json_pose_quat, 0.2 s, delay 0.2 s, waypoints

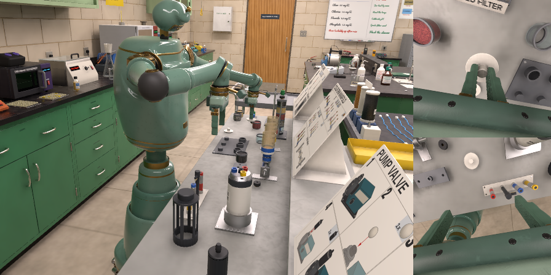R 360 -258 277, 0 0 -100, 0 -100 0, 110. L 395 511 116, 0 1 -100, 1 -100 -1, 16. Base. Camera 602 -1402 645, -23 92 -33, 97 25 3
{"right": {"position": [0.360, -0.258, 0.277], "rotation": [0.002, -1.000, 0.000, -0.001], "gripper": 0.110}, "left": {"position": [0.395, 0.511, 0.116], "rotation": [0.004, -1.000, -0.007, 0.002], "gripper": 0.016}, "base": [0.000, 0.000, 0.000]}

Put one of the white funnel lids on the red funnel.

{"right": {"rotation": [0.000, -1.000, 0.000, 0.000]}, "left": {"position": [0.434, 0.438, 0.163], "rotation": [0.003, -1.000, -0.002, 0.001], "gripper": 0.001}, "base": [0.000, 0.001, 0.000]}
